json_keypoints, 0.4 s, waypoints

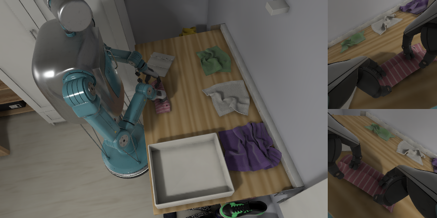R 316 -13 824, -25 23 -94, 97 8 -24, 29, tips 15 25 125, 21 69 126, 4 68 125. L 304 100 823, -21 -26 -94, -97 -8 24, 30, tips 15 -25 124, 21 -69 125, 4 -70 125. Base. Camera 328 -798 1915, 1 55 -84, 98 -18 -11
{"right": {"points": [345.7, -40.0, 936.6, 292.4, -14.5, 829.4, 339.4, -10.7, 817.9], "thumb": [15.4, 25.0, 124.8], "index": [21.0, 68.8, 125.6], "middle": [4.4, 68.3, 124.9]}, "left": {"points": [329.7, 131.0, 935.9, 280.1, 98.0, 828.8, 328.4, 101.8, 816.9], "thumb": [15.2, -24.5, 124.1], "index": [21.2, -69.3, 125.3], "middle": [4.0, -69.6, 125.0]}, "base": [0.0, 0.0, 0.000]}

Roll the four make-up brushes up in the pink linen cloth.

{"right": {"points": [344.5, -40.3, 932.6, 290.8, -14.9, 825.5, 338.3, -11.0, 813.8], "thumb": [15.6, 24.8, 124.8], "index": [21.0, 68.3, 125.6], "middle": [4.4, 69.7, 125.6]}, "left": {"points": [329.1, 131.2, 933.0, 279.3, 98.2, 825.9, 328.0, 102.1, 813.9], "thumb": [15.4, -24.2, 124.2], "index": [21.1, -69.4, 125.3], "middle": [4.0, -69.7, 125.0]}, "base": [0.1, -0.6, 0.000]}
